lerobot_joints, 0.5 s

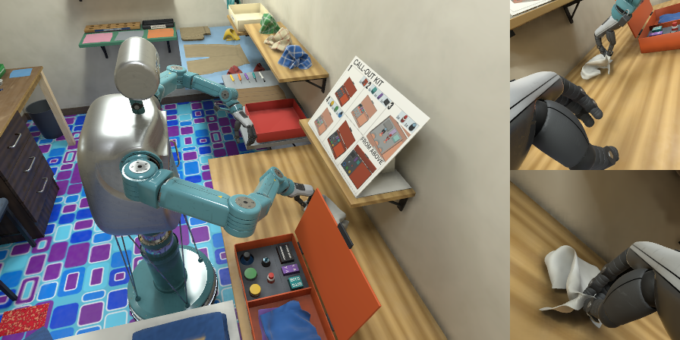R joints 88 35 -104 94 28 -61 91, 619 -172 78, 20 -2 -98, 97 -10 20, 0, tips 13 45 122, 20 56 125, 4 56 124. L joints 73 69 -76 113 105 -41 -9, 447 193 150, -16 -34 -93, -71 69 -14, 40, tips 15 -20 124, 21 -74 125, 4 -74 125. Torso joints 295. Base. Camera 234 -949 1012, 17 73 -66, 97 -23 0
{"right_j1.pos": 88.3, "right_j2.pos": 34.9, "right_j3.pos": -104.3, "right_j4.pos": 94.0, "right_j5.pos": 27.7, "right_j6.pos": -60.7, "right_j7.pos": 90.6, "right_grip.pos": 0, "right_thumb_x.pos": 13.0, "right_thumb_y.pos": 44.8, "right_thumb_z.pos": 121.6, "right_index_x.pos": 20.1, "right_index_y.pos": 56.0, "right_index_z.pos": 125.1, "right_middle_x.pos": 4.2, "right_middle_y.pos": 56.2, "right_middle_z.pos": 124.5, "left_j1.pos": 72.6, "left_j2.pos": 68.9, "left_j3.pos": -76.1, "left_j4.pos": 112.8, "left_j5.pos": 105.0, "left_j6.pos": -41.2, "left_j7.pos": -8.8, "left_grip.pos": 41, "left_thumb_x.pos": 15.2, "left_thumb_y.pos": -19.6, "left_thumb_z.pos": 124.0, "left_index_x.pos": 21.0, "left_index_y.pos": -74.3, "left_index_z.pos": 125.0, "left_middle_x.pos": 3.9, "left_middle_y.pos": -74.2, "left_middle_z.pos": 125.2, "t1.pos": 294.8, "forward.pos": 0.0, "left.pos": 0.0, "turn_left.pos": 0.0}

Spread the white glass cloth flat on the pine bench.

{"right_j1.pos": 96.0, "right_j2.pos": 36.5, "right_j3.pos": -102.1, "right_j4.pos": 108.0, "right_j5.pos": 36.2, "right_j6.pos": -66.7, "right_j7.pos": 84.4, "right_grip.pos": 0, "right_thumb_x.pos": 17.8, "right_thumb_y.pos": 64.0, "right_thumb_z.pos": 112.1, "right_index_x.pos": 19.3, "right_index_y.pos": 38.6, "right_index_z.pos": 117.5, "right_middle_x.pos": 4.5, "right_middle_y.pos": 48.2, "right_middle_z.pos": 120.4, "left_j1.pos": 69.5, "left_j2.pos": 66.6, "left_j3.pos": -72.3, "left_j4.pos": 105.8, "left_j5.pos": 121.0, "left_j6.pos": -43.0, "left_j7.pos": -12.7, "left_grip.pos": 42, "left_thumb_x.pos": 15.6, "left_thumb_y.pos": -19.9, "left_thumb_z.pos": 124.0, "left_index_x.pos": 21.0, "left_index_y.pos": -73.6, "left_index_z.pos": 124.9, "left_middle_x.pos": 4.0, "left_middle_y.pos": -74.3, "left_middle_z.pos": 125.1, "t1.pos": 294.9, "forward.pos": 0.0, "left.pos": -0.1, "turn_left.pos": 0.0}
